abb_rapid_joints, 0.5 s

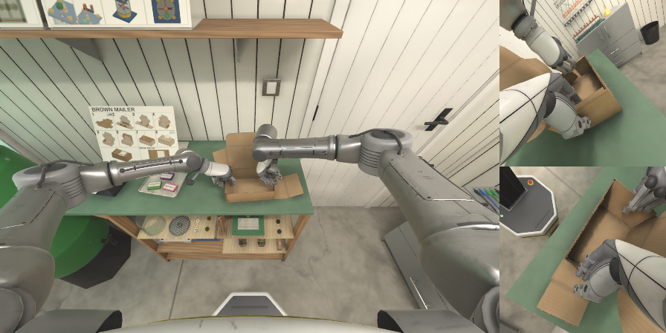R joints 70 32 -83 91 75 -82 -17, 603 -121 84, -1 -69 -72, -3 72 -69, 14, tips 16 35 134, 25 65 135, 7 66 135, -11 67 132. L joints 53 49 -74 97 98 -33 -44, 600 104 44, 5 -17 -98, -11 98 -17, 5, tips 17 -37 132, 17 -68 133, 7 -49 64, -11 -46 61. Torso joints 859. Base. Head 0 48. Camera 127 2 696, 67 0 -74, 0 -100 0
T_ROB_R: MoveAbsJ [69.7,32.0,-83.4,90.8,74.8,-81.9,-17.0], vmax, fine, tool0;
T_ROB_R: g_MoveTo 13.7;
T_ROB_R: Set_thumb [16.0,35.4,134.3];
T_ROB_R: Set_index [25.1,64.9,135.4];
T_ROB_R: Set_middle [6.5,65.7,135.0];
T_ROB_R: Set_ring [-11.2,67.3,131.8];
T_ROB_L: MoveAbsJ [53.3,49.2,-73.8,96.9,98.4,-33.1,-44.3], vmax, fine, tool0;
T_ROB_L: g_MoveTo 5.5;
T_ROB_L: Set_thumb [16.5,-37.0,131.9];
T_ROB_L: Set_index [16.8,-68.0,132.5];
T_ROB_L: Set_middle [6.8,-49.3,64.5];
T_ROB_L: Set_ring [-11.2,-46.2,60.7];
Set_torso [858.7];
Set_base [0.0,0.0,0.0];
Set_head [0.0,47.9];

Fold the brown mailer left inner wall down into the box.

T_ROB_R: MoveAbsJ [69.7,31.9,-83.6,90.9,74.9,-82.0,-16.9], vmax, fine, tool0;
T_ROB_R: g_MoveTo 18.4;
T_ROB_R: Set_thumb [16.0,35.2,134.7];
T_ROB_R: Set_index [26.9,74.3,137.5];
T_ROB_R: Set_ring [-11.3,69.9,132.4];
T_ROB_L: MoveAbsJ [54.3,49.4,-75.6,98.3,94.8,-32.9,-40.3], vmax, fine, tool0;
T_ROB_L: g_MoveTo 6.9;
T_ROB_L: Set_thumb [16.5,-35.8,131.9];
T_ROB_L: Set_index [16.5,-68.3,132.6];
T_ROB_L: Set_middle [6.8,-49.3,65.4];
Set_torso [857.1];
Set_base [0.1,-0.2,-0.1];
